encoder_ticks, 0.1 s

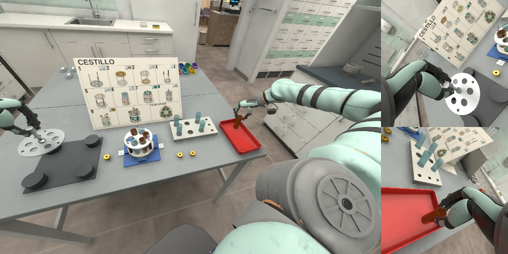R joints 115 125 -131 93 148 -50 -45, 366 -581 79, 0 0 -100, 93 38 0, 19, tips 13 22 104, 20 54 106, 5 55 105. L joints 117 64 -99 100 106 -53 49, 571 118 202, 0 0 -100, -87 50 0, 11, tips 13 -26 104, 20 -50 106, 5 -50 105. Torso joints 220. Base. Camera 141 -54 495, 52 -47 -71, -60 -80 9
3356,3470,554,3104,3727,1479,1539,19,13,22,104,20,54,106,5,55,105,3375,2772,922,3185,3254,1442,2607,11,13,-26,104,20,-50,106,5,-50,105,220,0,0,2048

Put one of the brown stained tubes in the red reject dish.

3356,3470,553,3104,3727,1479,1538,14,13,24,104,20,53,106,5,54,105,3375,2772,923,3185,3255,1441,2607,0,14,-36,101,19,-44,104,5,-46,103,220,0,0,2048
